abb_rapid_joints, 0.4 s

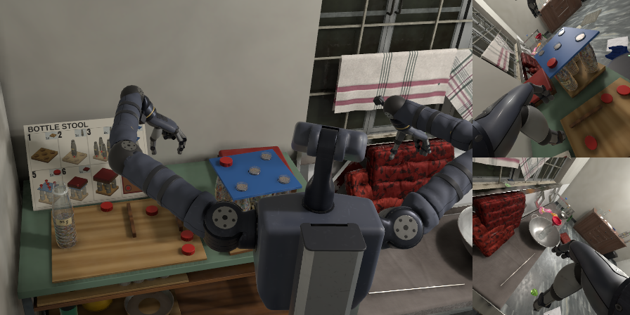R joints 140 54 -131 102 81 -97 104, 522 -397 303, 0 0 -100, 38 -92 0, 96, tips 15 -12 123, 21 106 124, 4 106 125, -12 107 122, -28 104 102. L joints 116 55 -115 59 140 -88 -79, 567 394 270, 0 0 -100, -16 99 0, 68, tips 15 -5 125, 23 -88 125, 6 -89 125, -10 -40 66, -22 -39 59. Torso joints 652. Base. Camera -1039 299 1255, 84 -7 -53, -5 -100 5
T_ROB_R: MoveAbsJ [140.2,53.7,-130.7,102.4,81.3,-97.2,103.7], vmax, fine, tool0;
T_ROB_R: g_MoveTo 96.0;
T_ROB_R: Set_thumb [15.2,-12.3,123.0];
T_ROB_R: Set_index [20.8,106.1,124.1];
T_ROB_R: Set_middle [4.0,106.2,125.5];
T_ROB_R: Set_ring [-12.4,106.6,121.9];
T_ROB_R: Set_little [-28.1,104.4,102.2];
T_ROB_L: MoveAbsJ [116.1,55.3,-114.9,59.0,140.2,-87.7,-78.7], vmax, fine, tool0;
T_ROB_L: g_MoveTo 68.2;
T_ROB_L: Set_thumb [15.2,-5.2,124.5];
T_ROB_L: Set_index [23.3,-88.0,125.3];
T_ROB_L: Set_middle [6.3,-88.7,125.1];
T_ROB_L: Set_ring [-9.9,-40.2,65.8];
T_ROB_L: Set_little [-21.5,-39.2,59.3];
Set_torso [652.0];
Set_base [0.0,0.0,0.0];

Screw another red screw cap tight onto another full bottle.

T_ROB_R: MoveAbsJ [140.1,53.7,-130.7,102.4,81.3,-97.1,103.8], vmax, fine, tool0;
T_ROB_R: Set_thumb [14.9,-12.0,123.1];
T_ROB_R: Set_index [20.7,105.9,124.2];
T_ROB_R: Set_middle [4.0,105.9,125.7];
T_ROB_R: Set_ring [-12.4,106.7,121.9];
T_ROB_L: MoveAbsJ [122.0,68.0,-121.4,72.1,126.0,-64.1,-43.5], vmax, fine, tool0;
T_ROB_L: g_MoveTo 68.3;
T_ROB_L: Set_thumb [15.0,-5.1,124.5];
T_ROB_L: Set_index [23.3,-88.6,125.3];
T_ROB_L: Set_middle [6.2,-89.6,125.0];
T_ROB_L: Set_ring [-10.1,-40.3,64.9];
T_ROB_L: Set_little [-21.5,-38.8,59.7];
